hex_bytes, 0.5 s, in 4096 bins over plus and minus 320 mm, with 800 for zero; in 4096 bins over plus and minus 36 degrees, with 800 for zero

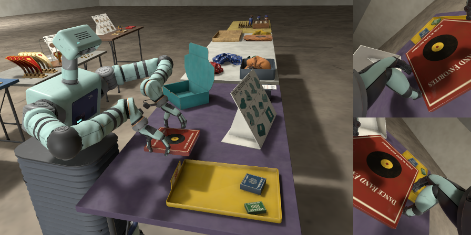R -105 572 919, 3 100 6, 92 0 -39, 51, tips 8 9 104, 15 72 105, 3 73 105. L -45 572 1098, -1 100 -8, -97 1 23, 52, tips 8 -8 104, 15 -72 105, 4 -73 105. Base. Camera 698, -3 43 90, 100 6 0

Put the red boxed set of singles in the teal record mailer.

7FF7FA8028008008005398008008008008008008008008008018027FE8008008005118008008008008008008008008007FF80880A
